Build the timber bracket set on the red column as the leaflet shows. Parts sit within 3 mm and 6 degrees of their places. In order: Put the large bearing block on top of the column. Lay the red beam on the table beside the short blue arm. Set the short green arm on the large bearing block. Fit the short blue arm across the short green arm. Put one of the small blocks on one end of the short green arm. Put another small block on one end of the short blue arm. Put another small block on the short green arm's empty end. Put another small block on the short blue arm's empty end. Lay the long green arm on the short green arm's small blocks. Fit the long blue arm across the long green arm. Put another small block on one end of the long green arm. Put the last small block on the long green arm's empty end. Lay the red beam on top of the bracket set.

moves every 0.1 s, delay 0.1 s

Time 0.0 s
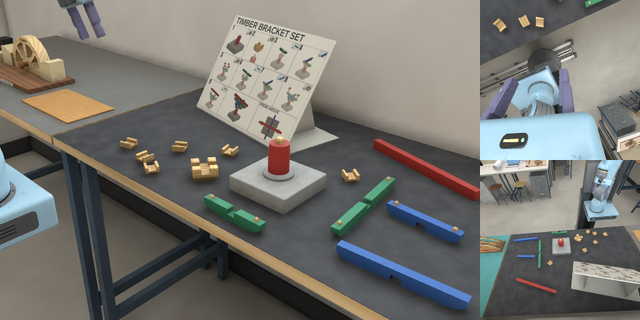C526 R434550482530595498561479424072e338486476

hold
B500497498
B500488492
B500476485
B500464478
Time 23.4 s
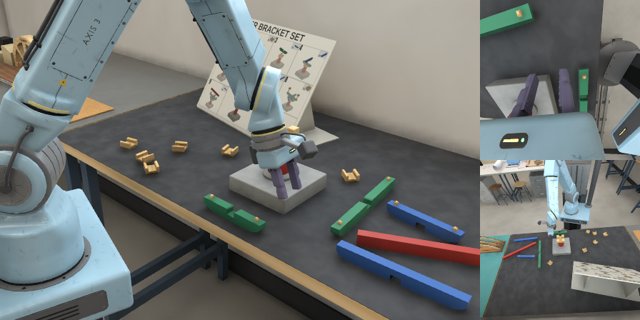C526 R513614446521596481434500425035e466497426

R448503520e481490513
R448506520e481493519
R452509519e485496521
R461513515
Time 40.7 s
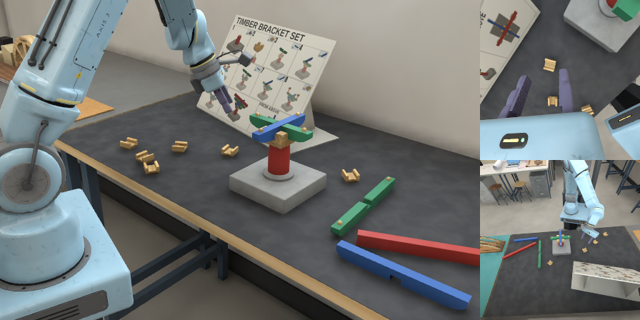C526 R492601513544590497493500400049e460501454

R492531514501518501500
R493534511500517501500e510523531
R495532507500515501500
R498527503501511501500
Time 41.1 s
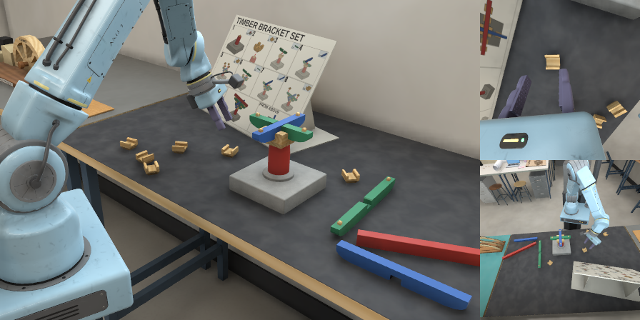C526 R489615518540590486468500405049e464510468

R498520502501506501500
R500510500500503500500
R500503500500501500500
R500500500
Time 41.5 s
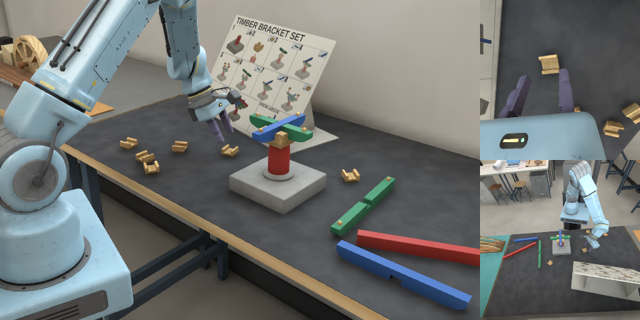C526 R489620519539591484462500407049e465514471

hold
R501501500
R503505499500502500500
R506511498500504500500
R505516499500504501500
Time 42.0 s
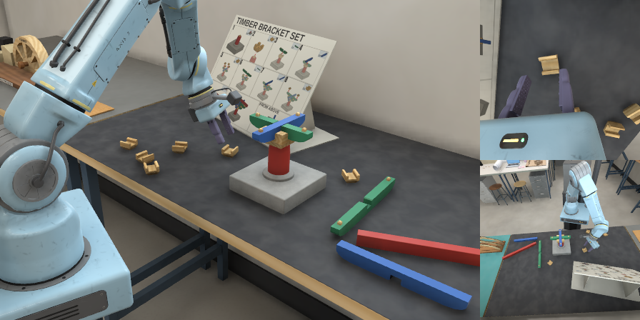C526 R490622518539591483460500408049e466515472

R502518500
R501515500500501500500
R500510501500500500478
R500505502
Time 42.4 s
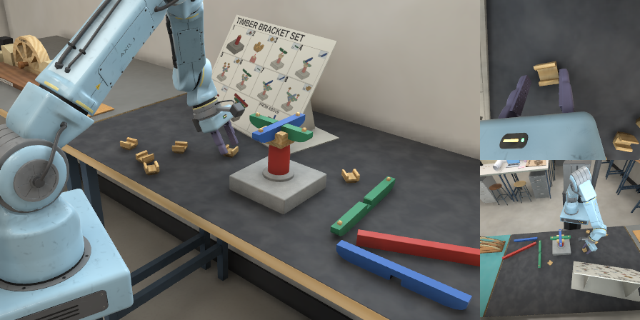C526 R491629518537591482457499410048e468519475

hold
hold
R500500501500500500493
hold
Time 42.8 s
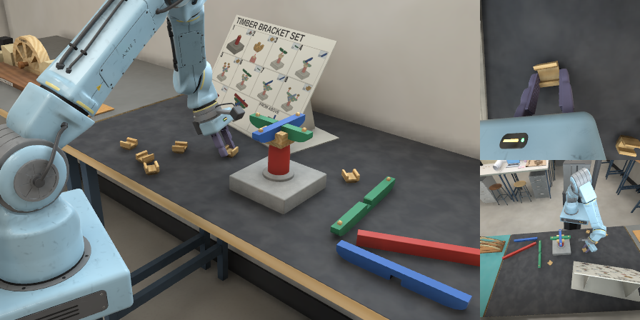C526 R491630518537591482458500409031e468519476

R500500500
R500498500500500500504
R501491500
R502483500500499500500e500491490
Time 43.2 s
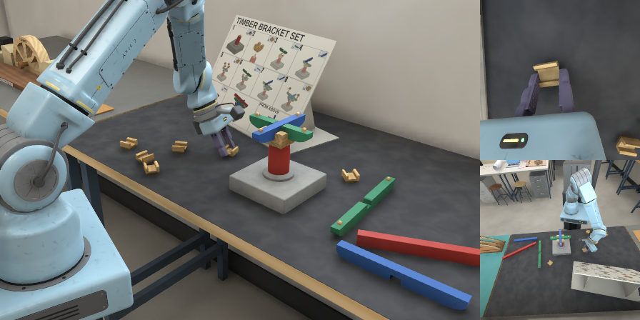C526 R491629519537591482458499409031e467519475

R506479499500494499500e501488485
R512478499500489499500
R515477498500485500500
R518477496500483500500
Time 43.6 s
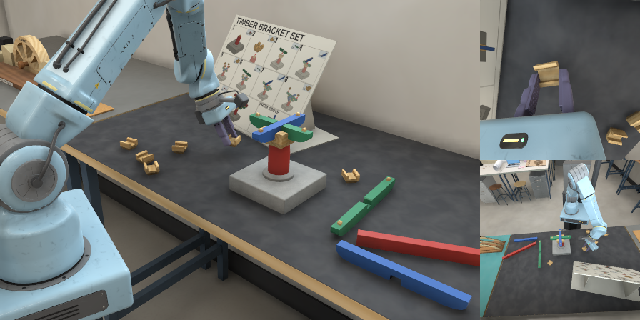C526 R494620519540591487469500405031e468513467

R519478495500483500500
R519478494500483500500
R518478493500483500500
R518478491500482499500e506490470
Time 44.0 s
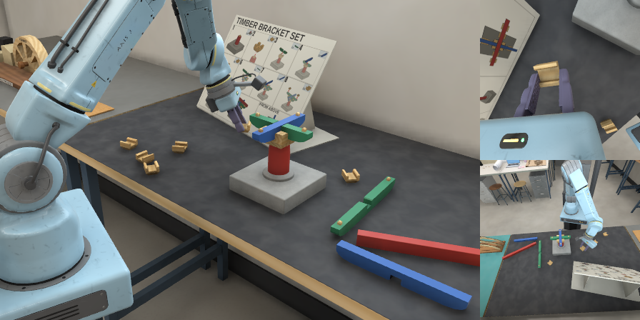C526 R502610516541591498494500400031e470508456

R516479489500482500500
R515479487500483500500
R513479485500482500500
R511480484500482500500
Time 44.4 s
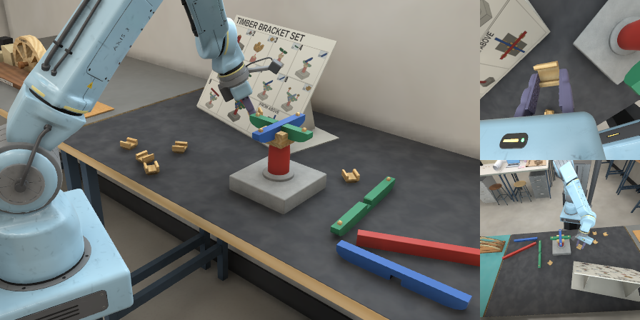C526 R509600511541591509521500402031e471503442

R509481482500483500500
R508481480500483500500
R505482479499482500500e500495463
R502483478499483500500e500496462
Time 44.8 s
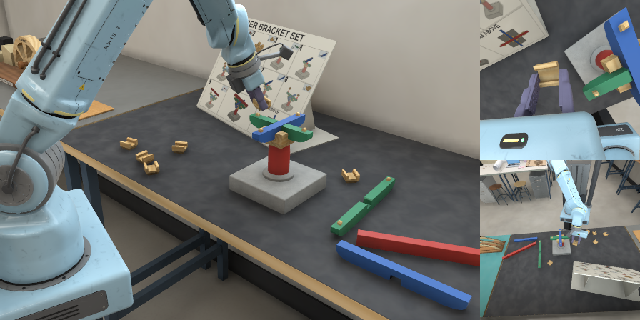C526 R513592503537591520546501411031e471500427

R500484476500483500500e499497461
R497487475500483500500e498499461
R495491477500485500500
R494496480499488500500
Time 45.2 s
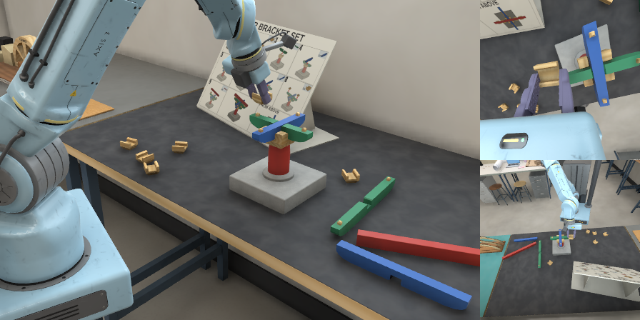C526 R512585492530591530569501428031e470499410

R496503487499493500500
R498509495
R499508499
hold
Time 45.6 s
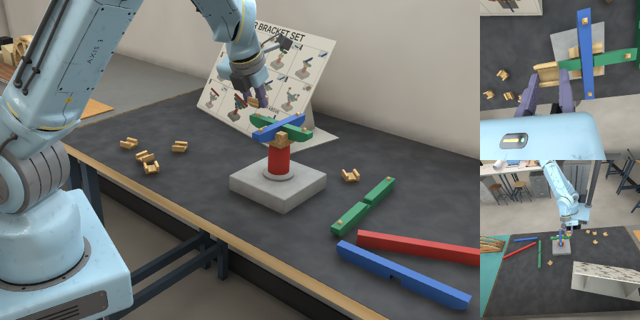C526 R511587488528591531574500432031e470500407

hold
hold
R500502500
R500505499
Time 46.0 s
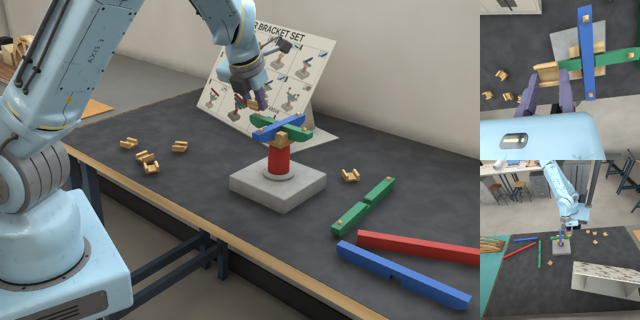C526 R510587488528591531574500432031e470500407

R500506499
R500506500
R500506500
R501505500
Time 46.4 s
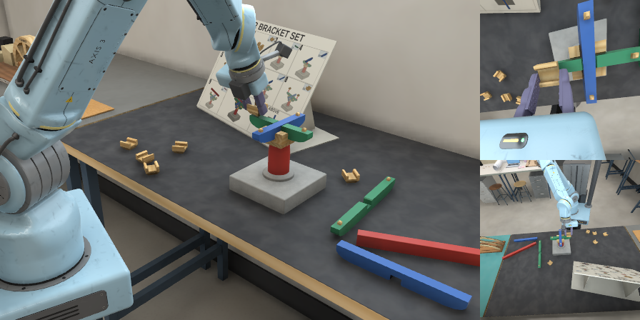C526 R510590488528591531574500432031e471500408

R500503500
R500501500
hold
hold
R500500500500500500511
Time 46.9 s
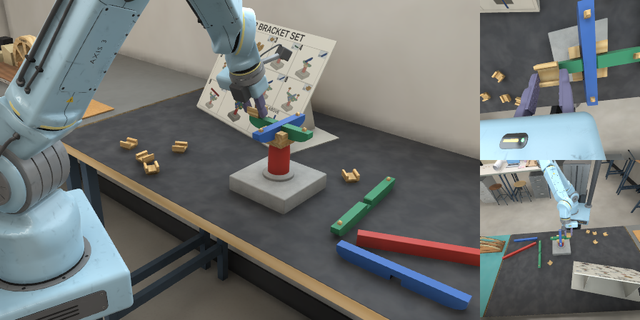C526 R511591488528591531574500432031e471500408

hold
hold
hold
R501497500
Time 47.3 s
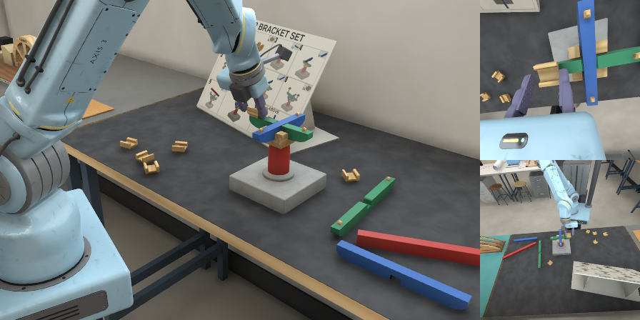C526 R511591488528591531574500432042e471500408

R502491499
R503484500500499500506
R505478503500498500500
R515480511500495500500
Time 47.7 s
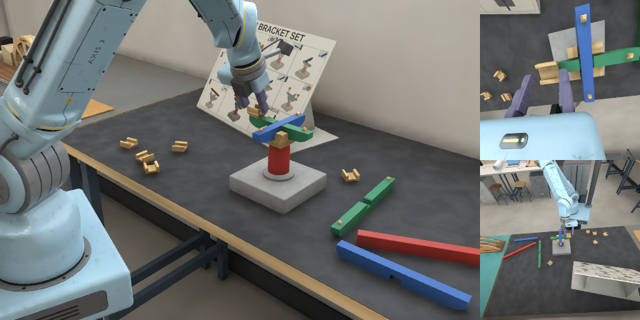C526 R512586488528591531574500433046e470500405

R528490521501489500500
R540501526501485500500
R546510523501484499500e552546503
R548517516501483499500e549552502
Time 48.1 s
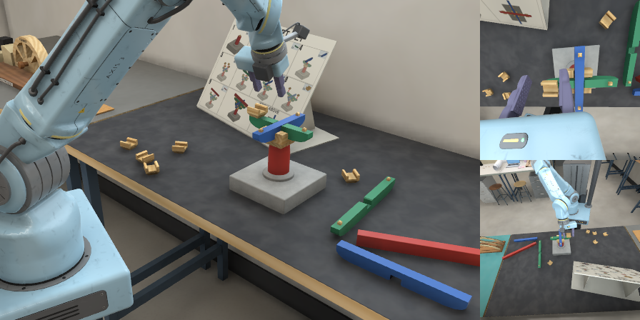C526 R525583497522591537585501447048e488515406

R548522508501483499500e543553501
R547526502501483499500e538555499
R545529497501483499500e532555498
R542532491501483499500
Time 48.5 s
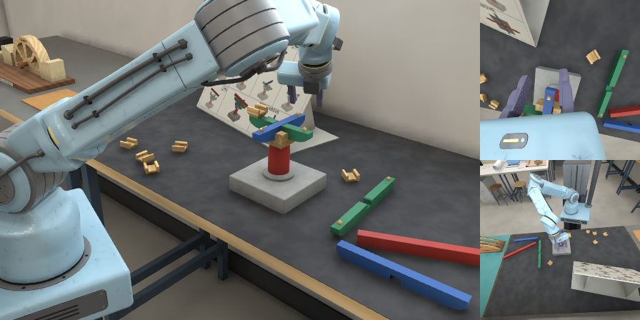C526 R546593500512590543596501471048e505539406

R539534486501483499500
R533537484501483499500
R527541484501483499500
R520539487501486499500
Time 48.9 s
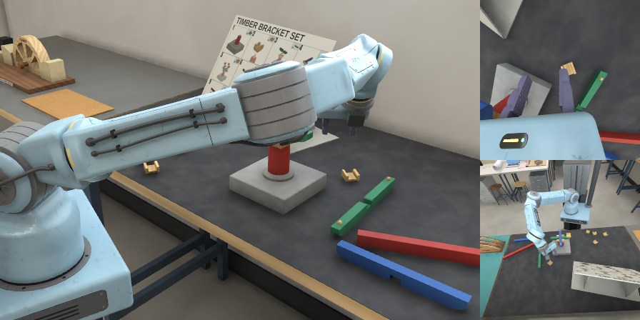C526 R563611493500589546600501500048e513561405

R511532492500492500500
R503518497500496500500
R501508499
hold
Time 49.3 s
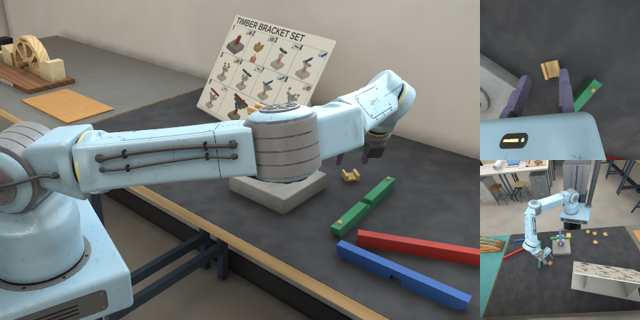C526 R566620491495588547600501509048e515569406

hold
hold
hold
R499505503500499500500
R498511505500498499500
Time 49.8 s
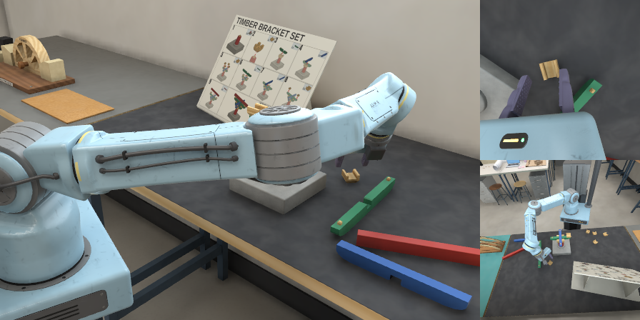C526 R566621491495588547600500509048e515569406

R498516504
R499517501500499500500
R499515500
R499510500500500500478e501511498
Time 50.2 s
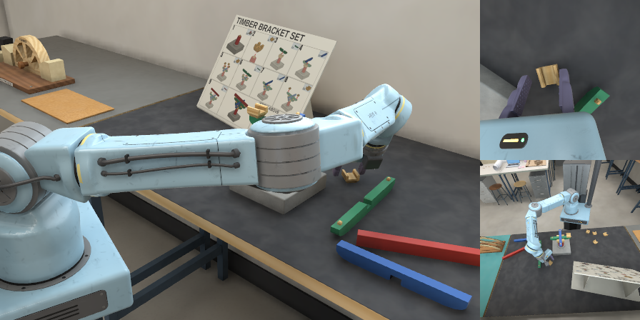C526 R565628492495588546599500511048e516574406

R498504500e500506497
R498502500
hold
hold
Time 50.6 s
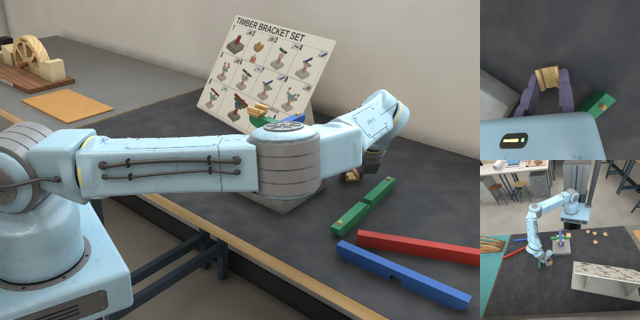C526 R564629492495588547599500511031e516575406

hold
R500492500500500500493
R500482500500502500504
R498471500500507500500
R497464500500512500500
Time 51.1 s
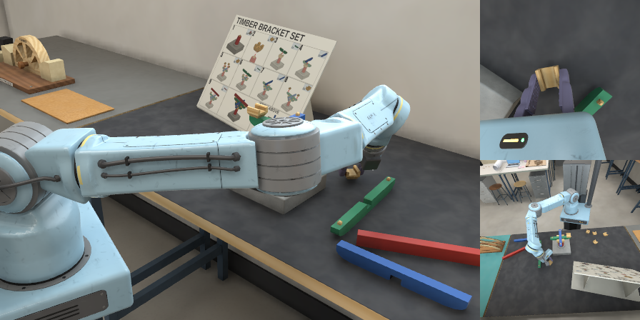C526 R564622492497588547600500506031e515569405

R495461499500515500500
R492460499500516500500
R488461499501517500500
R485462499501517500500
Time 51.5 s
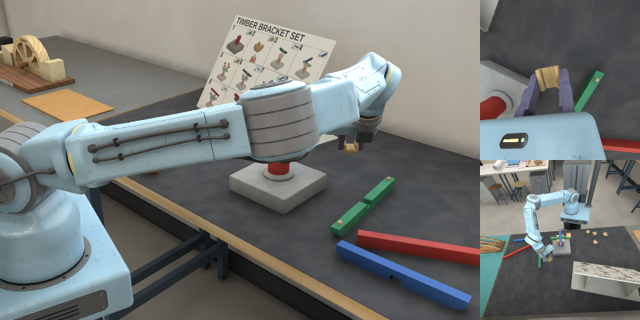C526 R562607492507589546599500485031e510552402

R481465499500517501500e482458495
R478468499500517501500
R474471498500517500500
R470475498500516500500
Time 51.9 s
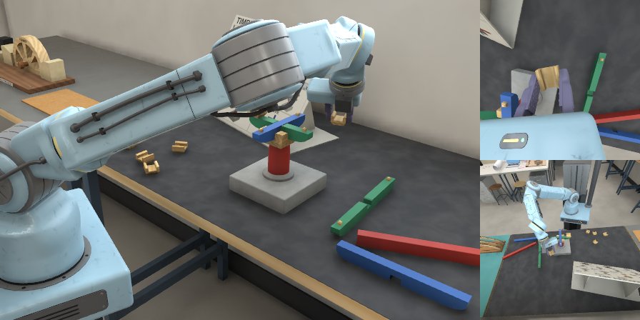C526 R553592491519589543591500459031e500532400

R467479498500516500500
R466484498500516500500
R469493499500514501500
R474501498500511501500
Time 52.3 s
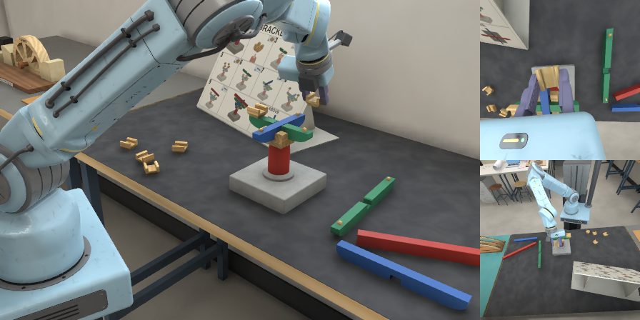C526 R539584490529589537579500438031e486513403

R484507499e489490504
R494510500500501500500e500501501
R500507500
hold
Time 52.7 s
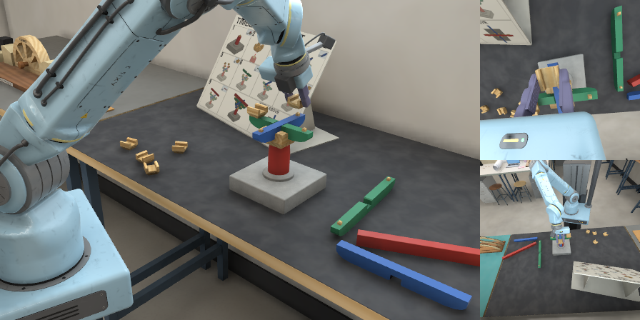C526 R533587490531589534574500433031e484511404

R500500500
hold
R500501500
R500503501
R501505501500501500500
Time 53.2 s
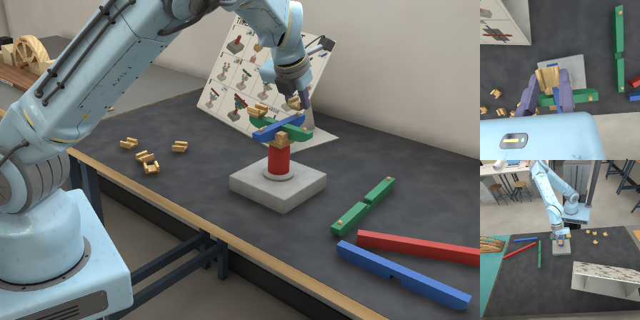C526 R533587490531589534574500433031e484511405

R501506500
R500505500
R500505500
R500505500
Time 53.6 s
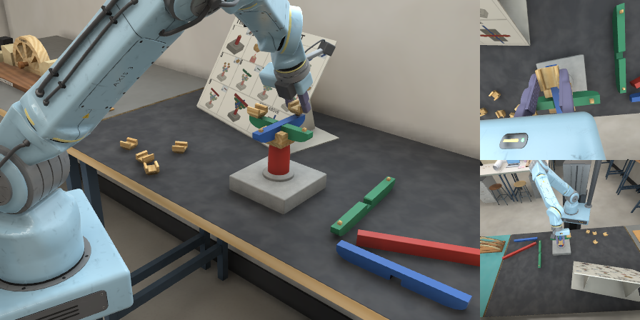C526 R533590490531589534574500432031e485511405

hold
R500501500
hold
hold
R500500500500500500511
